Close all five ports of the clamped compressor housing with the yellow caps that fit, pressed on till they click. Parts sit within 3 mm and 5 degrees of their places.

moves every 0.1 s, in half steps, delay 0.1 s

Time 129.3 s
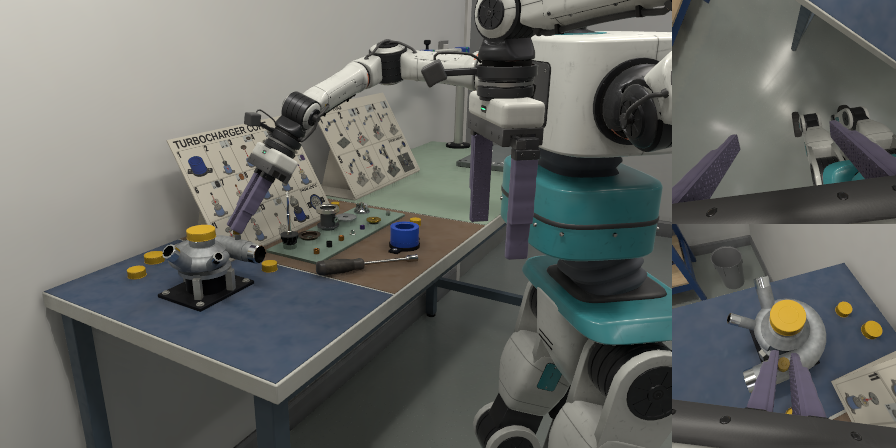C518 R447596531448582475457500590016e530522603 L550565429500600500492500600128e598487372

hold
R502494500500500500519
hold
hold
hold
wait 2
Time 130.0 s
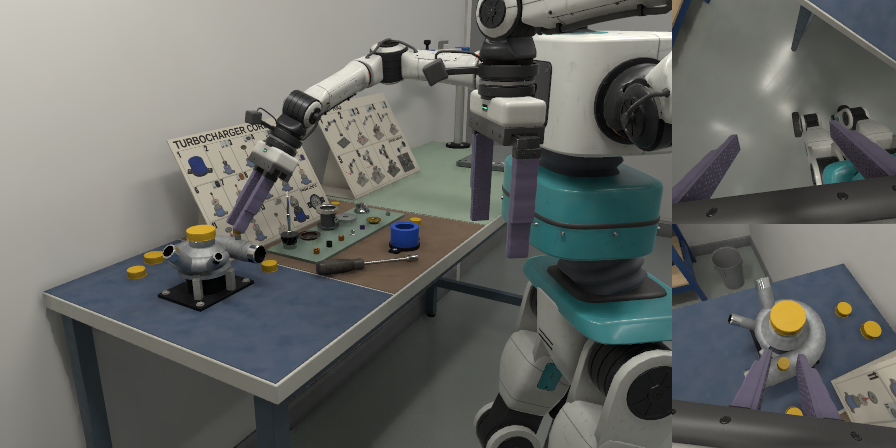C518 R448595531448582475457500590035e531522603 L550565429500600500492500600128e597487372

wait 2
R500482500
R500460504
R505442518500504500500
R512434537500510500507
R526448565500514500500
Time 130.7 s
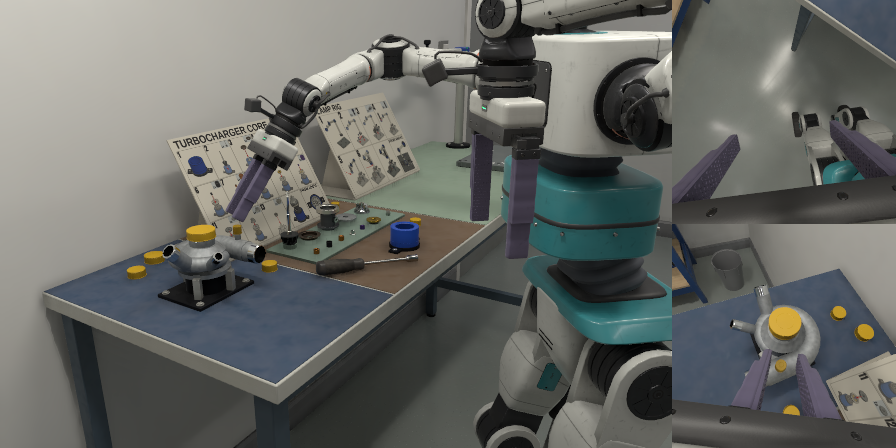C518 R448587533448582476458500591035e532519605 L550565429500600500492500600128e597487372

R533470588500516500500e553486555
R536486598500516500500
R538494600500516500500
R540502600502516498500
R538504598502516498500
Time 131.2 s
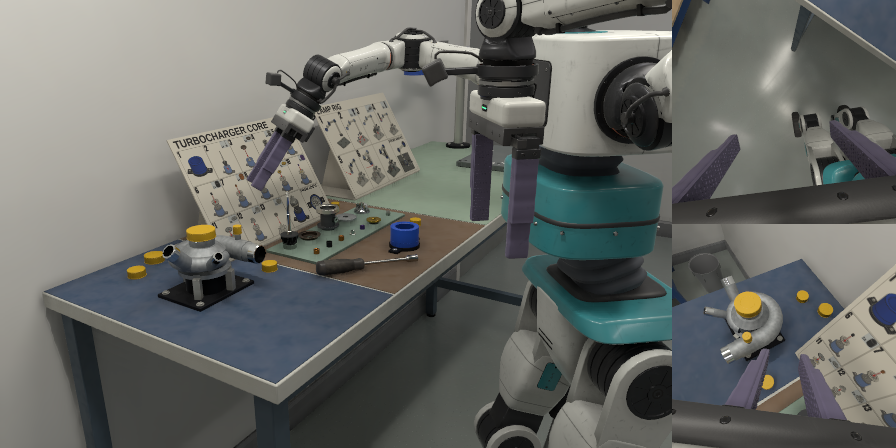C518 R457579556444581483471500596042e547517619 L550565429500600500492500600128e597487372

R538506598500516500500
R538508600500516500500
R538512600500516498500
R538514598500518498500
R538516598502518500500
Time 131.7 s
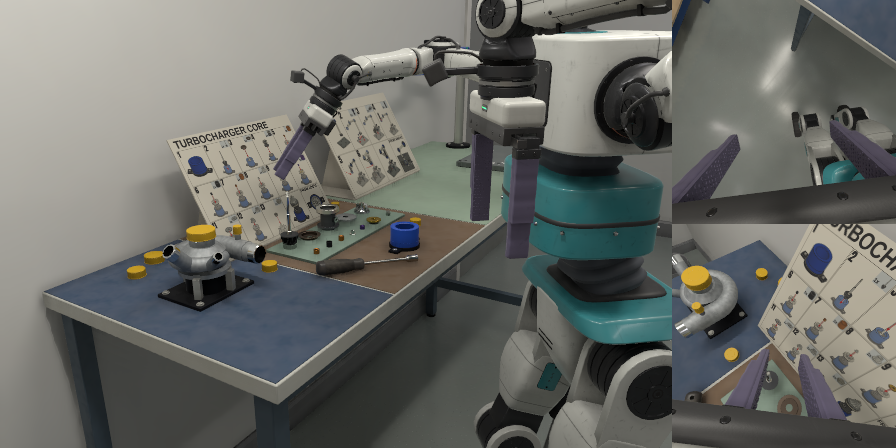C518 R467581583443582492486500599042e567523631 L550565429500600500492500600128e597487372

R538518598502516500500
R538520598500516498500
R538522598500516498500
R538526598500516500500
R537528596500518500500e558522501
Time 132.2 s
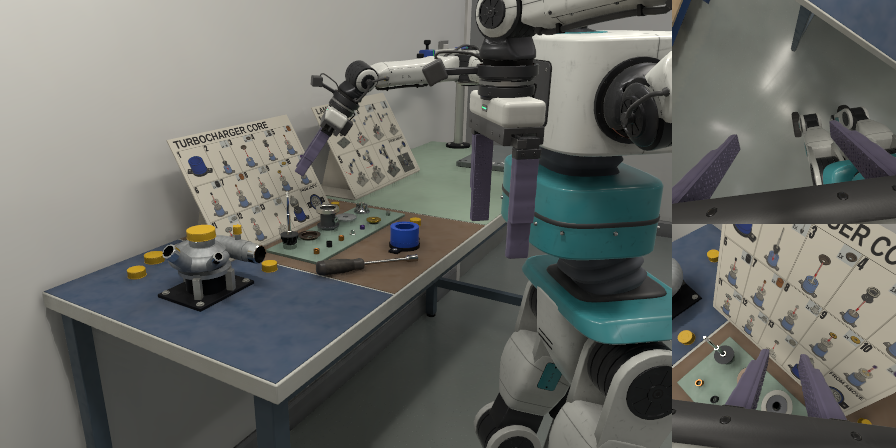C518 R477586610443582501502500600042e586529635 L550565429500600500492500600128e597487372

R537532594502518500500e552520499
R535534594502516500500e544518498
R535538594500516500500
R535544592500516500500
R535550588500516500500
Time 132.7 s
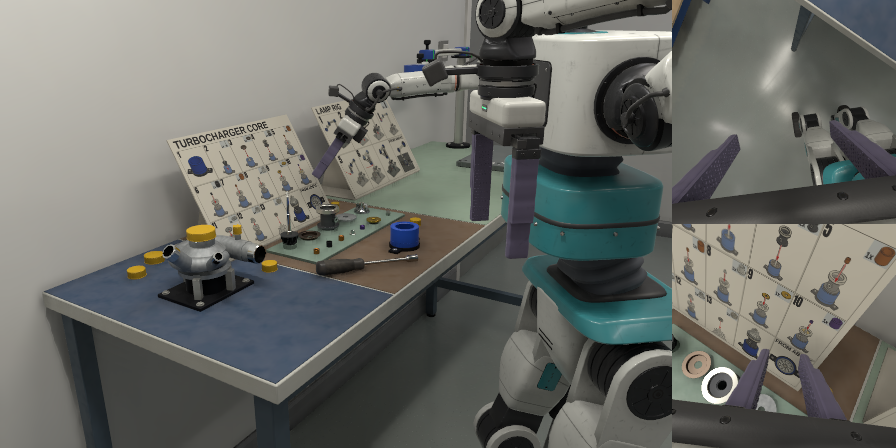C518 R487595636443582510518500598042e600533635 L550565429500600500492500600128e597487372

R533556582500518500500
R530562570502518500500e506508498
R523566557502514500500
R512558531500508500500
R505548510
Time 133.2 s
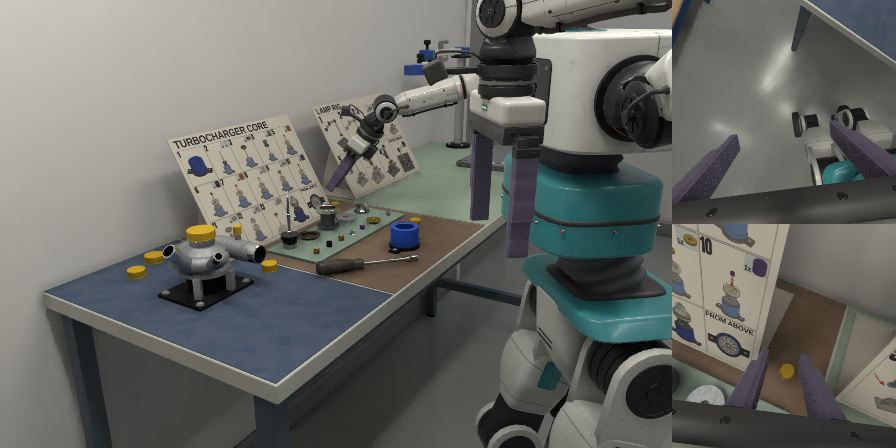C518 R495611657446582518532500595042e603534635 L550565429500600500492500600128e597486372

R500524500
hold
hold
hold
R500510500
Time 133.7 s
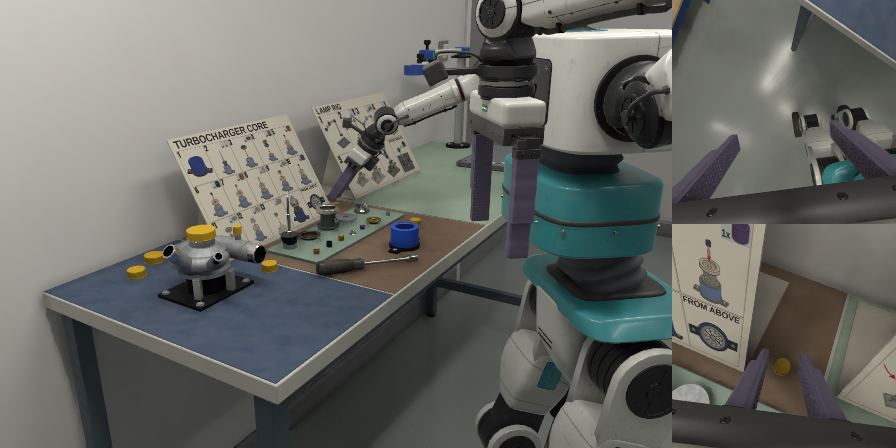C518 R496617658446582519533500594042e601534635 L550565429500600500492500600128e597487372

R500520500
R498524500
R500524500
R500516500
hold
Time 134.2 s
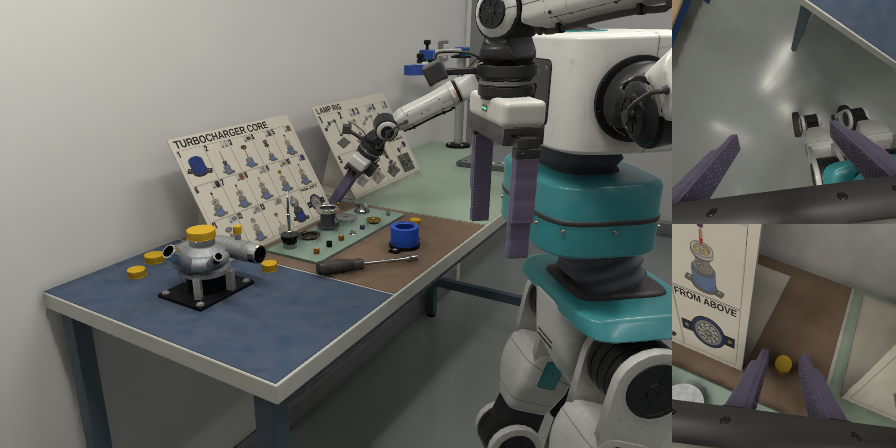C518 R496622658446582519533500594042e598533636 L550565429500600500492500600128e597487372

hold
R500500500500500500460
R500500500500500500460
R500500500500500500460
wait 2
R500500500500500500472
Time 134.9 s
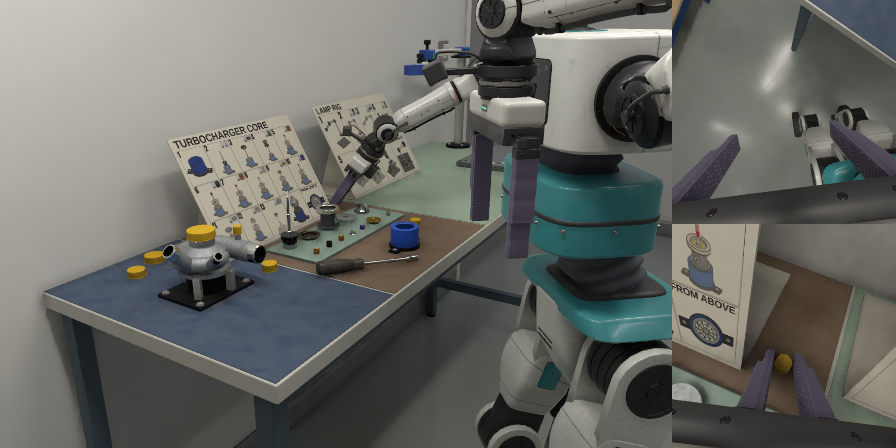C518 R496623658446582519533500594023e598533636 L550565429500600500492500600128e597487372

hold
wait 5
R500480500
R500456496502500500500
R505434482506492500500
R508422463510484499500
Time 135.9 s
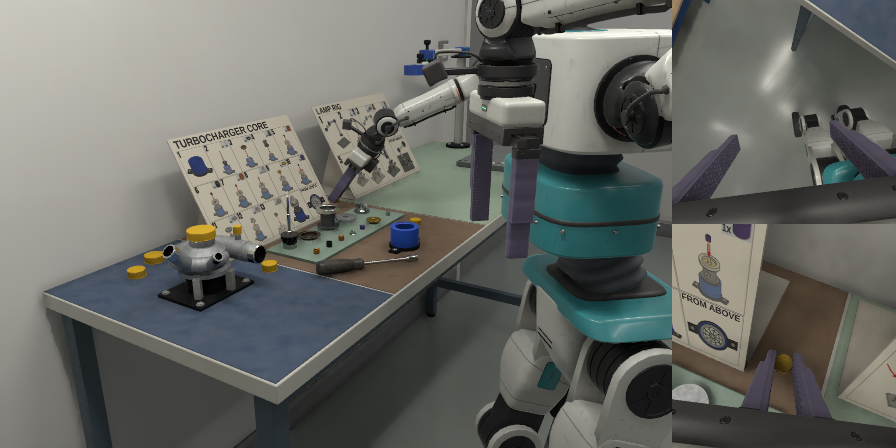C518 R496616657446582520532499595023e600533635 L550565429500600500492500600128e597487372

R510430435514480497500
R509446413516478497500
R502458400518476499500
R498466394518474497500
R494474392516474497500
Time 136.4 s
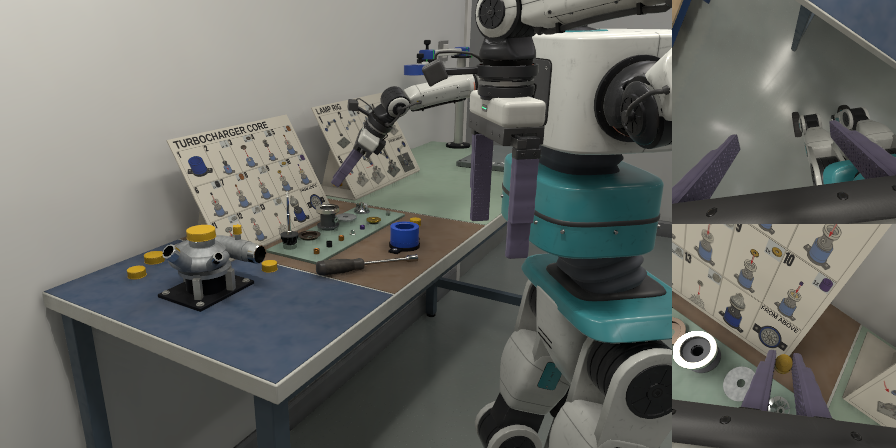C518 R498599633443579521511482598023e609533634 L550565429500600500492500600128e597486372

R490478392516476497500e466500506
R488480393516476497500
R486482393516476499500
R484484391516476497500
R480486391516474497500
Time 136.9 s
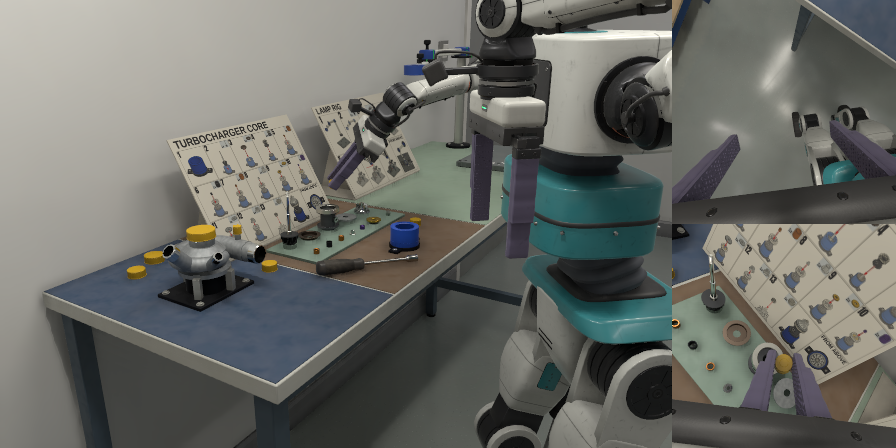C518 R495594604440577520488467594023e594530636 L550565429500600500492500600128e597487372

R478490393518474497500
R476490393516476499500
R474490391516476499500
R472492391516476497500e373480455
R470492394518476497500e375478443
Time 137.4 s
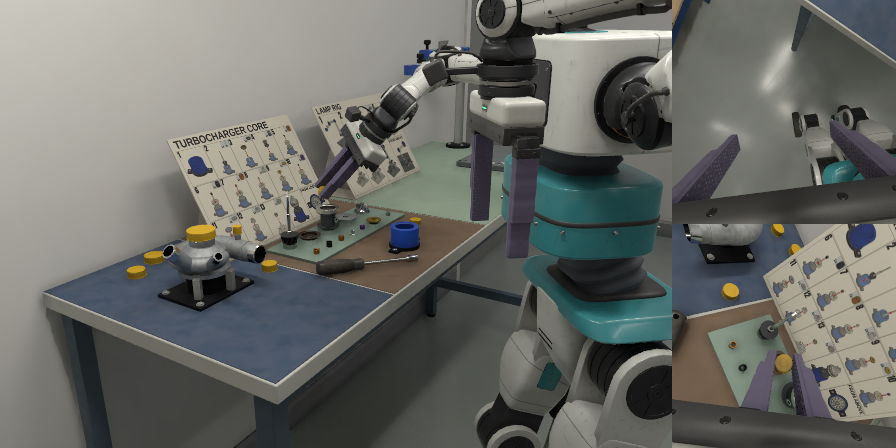C518 R489591577437575518469454583023e569527632 L550565429500600500492500600128e597487372

R468494396518474497500e384476430
R466496394516474499500
R464496396516476499500
R464498396516476497500
R460498396516474497500e429486408
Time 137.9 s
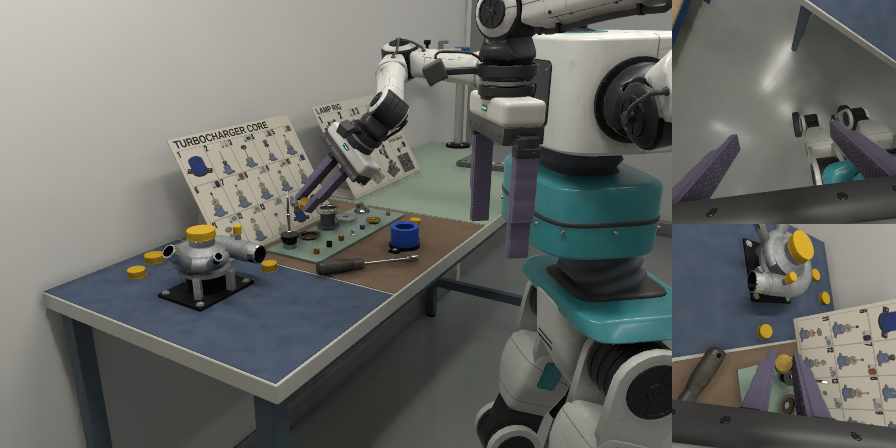C518 R480590548434574516451442565023e538522612 L550565429500600500492500600128e597487372

R458500396516474499500
R456500398516474499500
R452502401516474499500
R448504401516476499500
R445506405516476499500
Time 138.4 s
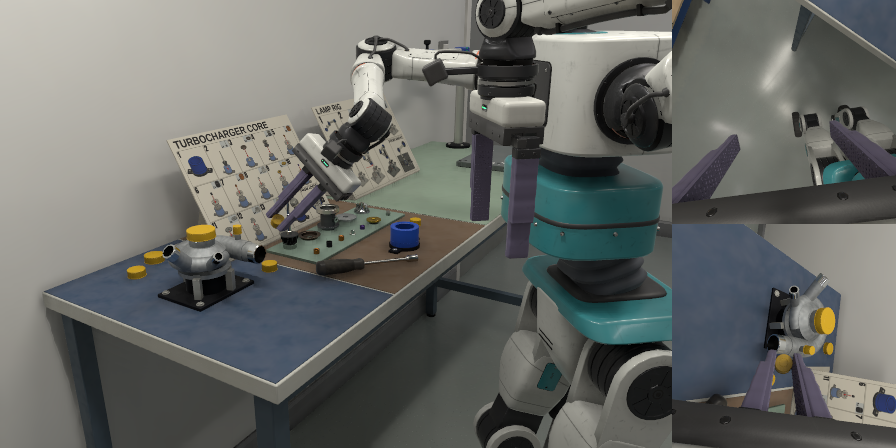C518 R468590520432573512437434541023e522520586 L550565429500600500492500600128e597487372

R441510409516474499500
R433514420516474499500e485504419
R430518434514476499500
R442520461510482499500
R457520490508488500500
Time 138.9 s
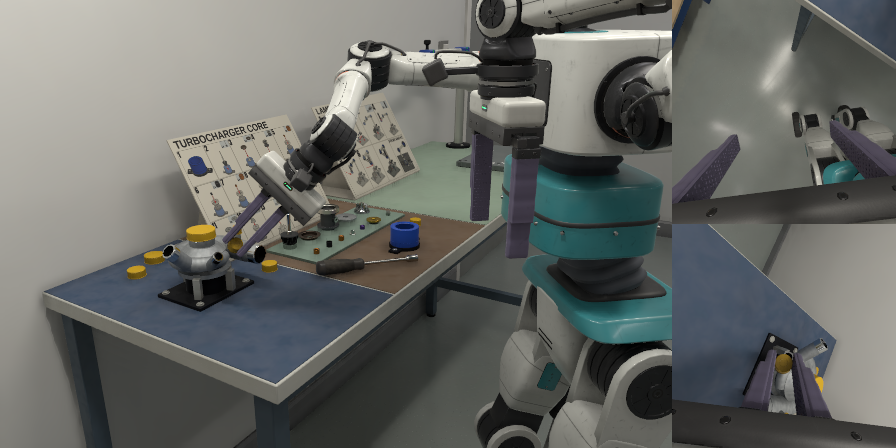C518 R451594498432572509429431516023e517521562 L550565429500600500492500600128e597487372

R476512503504492500500
hold
hold
hold
R494506508
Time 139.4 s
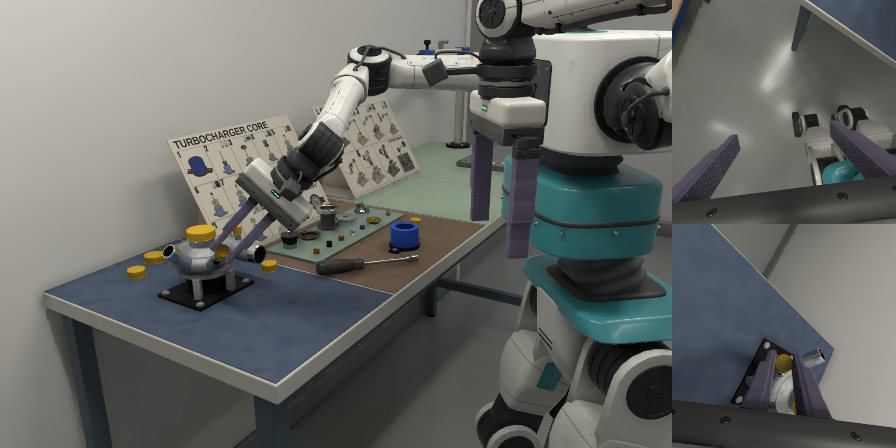C518 R447596498431572507428431511023e516523560 L550565429500600500492500600128e597487372

R491512515500502500500
R491514515
R491512513
R491512511
R491512511
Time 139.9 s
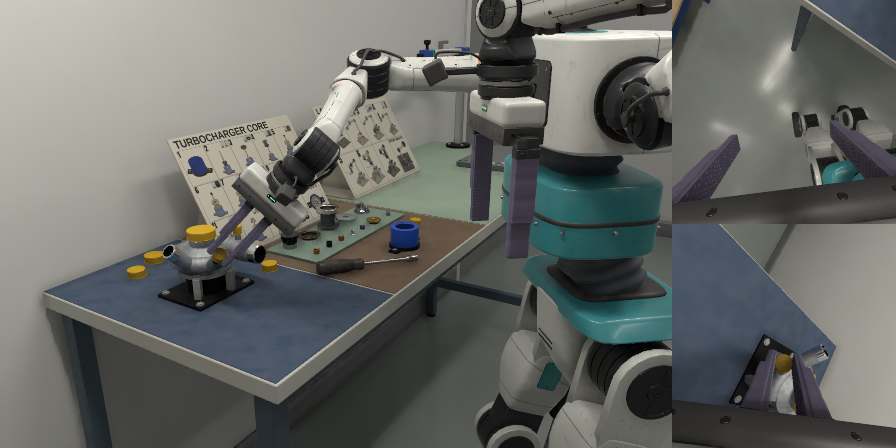C518 R444599501431572508429431512023e516525561 L550565429500600500492500600128e597487372

R491512513
R489514511
R490512509
R492510508
R498504502
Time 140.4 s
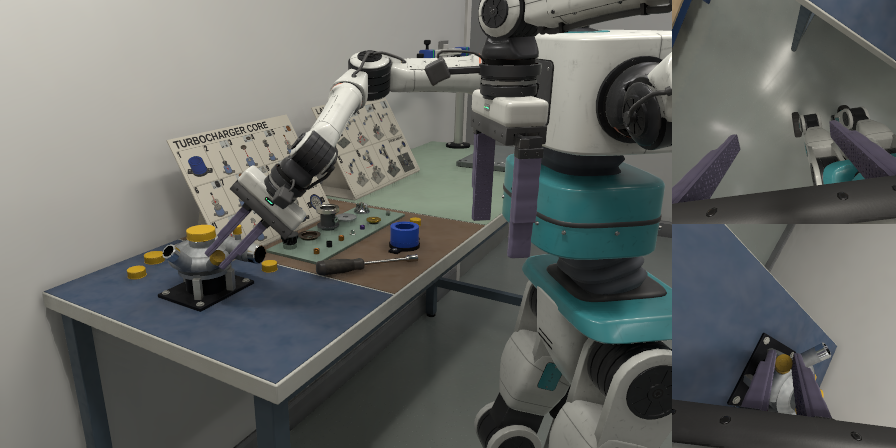C518 R443600503431572508429431512023e516526563 L550565429500600500492500600128e597487372

R504498498
R504496498
hold
hold
R504496498500500500519
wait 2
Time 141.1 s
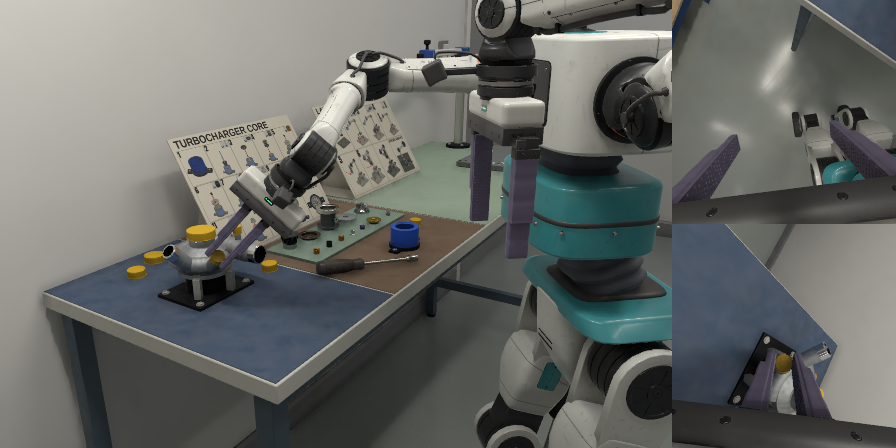C518 R443600503431572508429431512023e516526562 L550565429500600500492500600128e597487372

hold
hold
hold
hold
hold
R509488487
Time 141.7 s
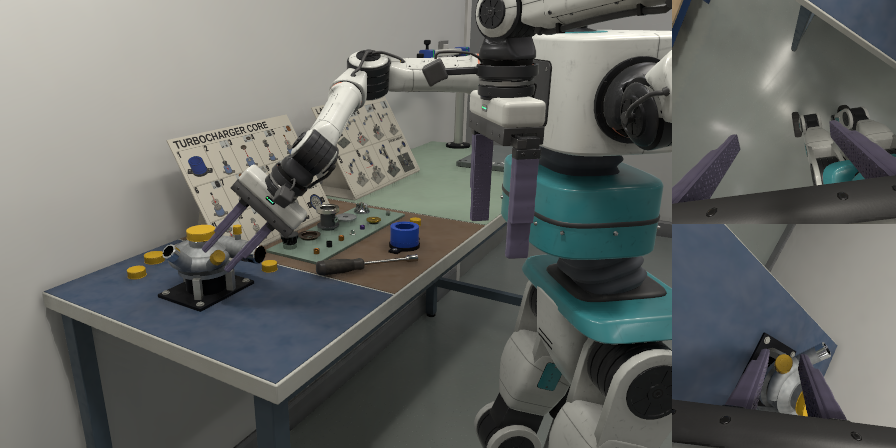C518 R444600502431572508429431512042e516525562 L550565429500600500492500600128e597487372

R521474477
R532454472494504494500
R543440484487508487509
R540440526483510479500
R532454566481512475500
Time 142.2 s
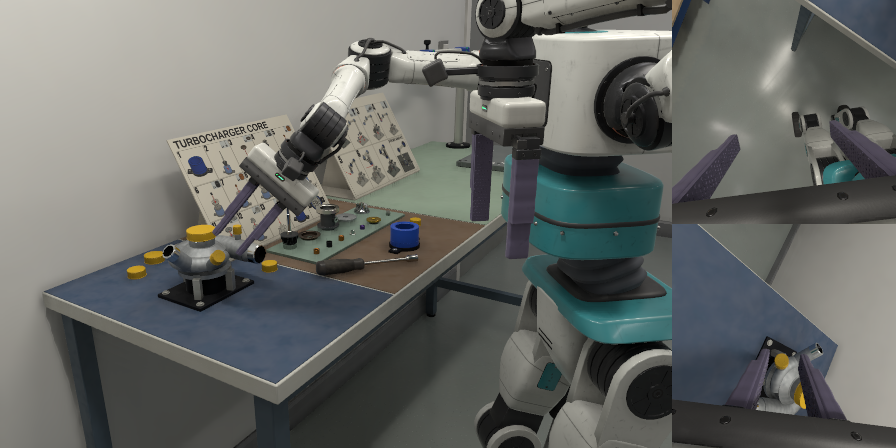C518 R452589498436577506425437519042e517520563 L550565429500600500492500600128e597487372

R523474593479512475500
R518494601479512475500
R516516601481512475500
R516532599481512475500e537514586
R513546593481514475500
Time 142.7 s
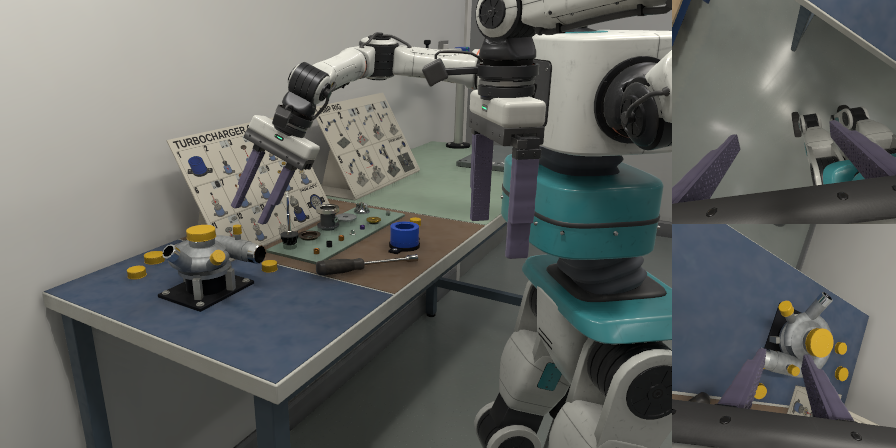C518 R457586523456590496416461538051e523518589 L550565429500600500492500600128e597487372

R511558586479514475500
R510570576479512475500
R510580566481512477500
R511586549481512477500
R508586534483512479500
